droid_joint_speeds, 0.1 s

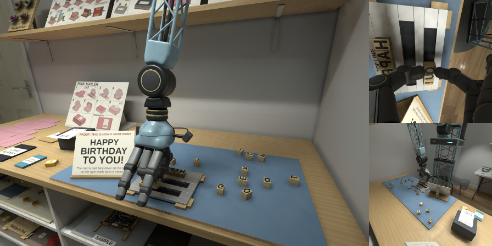R joints 10 68 12 123 -89 10 -85, 447 29 50, -18 3 -98, -97 15 19, 16, tips 0 -22 158, 30 113 166, 0 18 160, -30 114 166. Torso joints 804. Camera 16 -167 374, 92 22 -31, 23 -97 -3

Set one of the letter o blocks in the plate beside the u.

[-0.02, 0.05, 0.07, -0.06, 0.41, 0.14, -0.38, 0.99, 0.000, 0.000, 0.000, 0.000, 0.000, 0.000, 0.000, 0.000, 0.000, 0.000, 0.000, 0.000, 0.000]
